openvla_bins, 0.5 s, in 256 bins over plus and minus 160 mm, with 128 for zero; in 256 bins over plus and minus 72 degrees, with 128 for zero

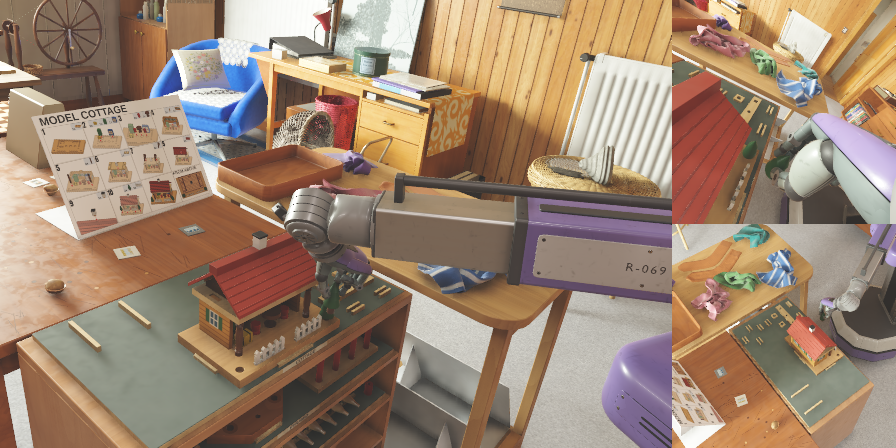R -5 118 1035, -22 81 55, 76 -21 61, 14, tips 15 33 121, 23 61 123, 6 64 122, -8 28 64, -17 31 57. Base. Camera 692, 10 -90 -43

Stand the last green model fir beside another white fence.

56 156 64 127 136 132 1 128 128 128 128 128 128 128 128 128 128 128 128 128 128 128 128 128 128
